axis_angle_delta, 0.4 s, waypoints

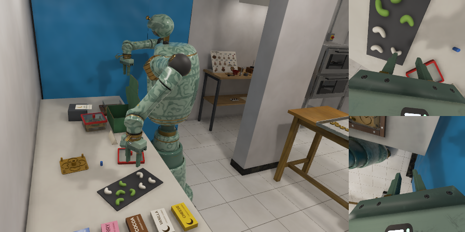R 421 -339 219, 1 0 -100, 88 -48 0, 31. L 55 582 76, 0 1 -100, 91 -41 -1, 49. Base. Camera -213 1455 715, 11 -91 -40, -98 -16 10

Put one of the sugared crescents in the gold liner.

right position: 0.0 0.0 0.0
left position: -3.8 1.1 -2.2; rotation: 0.00 0.02 -1.00 17.1
base: 0.0 0.0 0.0
